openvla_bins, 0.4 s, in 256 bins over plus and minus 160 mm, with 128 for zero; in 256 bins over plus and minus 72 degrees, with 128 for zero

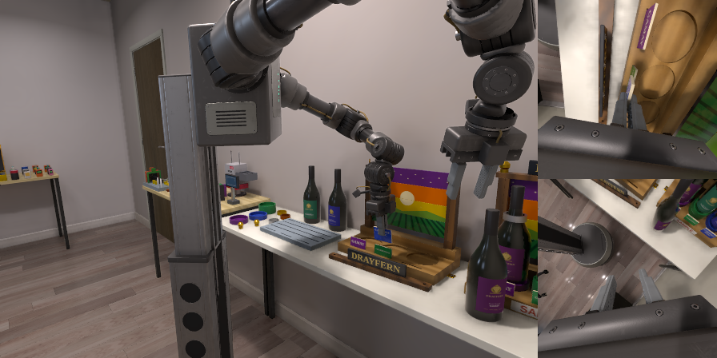R 364 22 604, 4 86 51, 100 -3 -2, 40. L 395 181 1134, 14 97 22, 77 -25 59, 4. Base. Camera 542, -4 -98 -19

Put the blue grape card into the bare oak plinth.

128 128 128 128 128 128 94 175 150 88 128 128 126 10 128 128 128
